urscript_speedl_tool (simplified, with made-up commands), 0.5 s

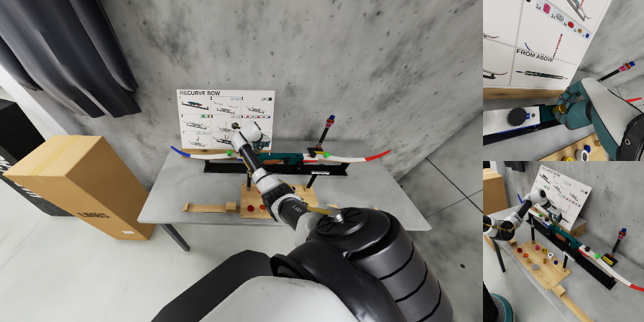R 90 598 640, 1 100 1, 59 -1 81, 12, tips 15 33 124, 24 59 126, 6 60 125, -10 42 56, -22 42 51. Base. Head -34 47. Camera 756, 0 73 68, 100 0 0

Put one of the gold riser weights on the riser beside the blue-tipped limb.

speedl(in_tool([-0.002, 0.001, 0.012, 0.00, 0.02, 0.00]), a=5)
rq_move(255)
set_thumb([-0.002, -0.002, 0.000])
set_index([0.000, 0.000, 0.000])
set_middle([0.001, -0.004, -0.001])
set_ring([0.000, 0.000, 0.000])
set_little([0.000, 0.000, 0.000])
set_base([0.000, 0.000, 0.000])
set_head([0.00, 0.00])
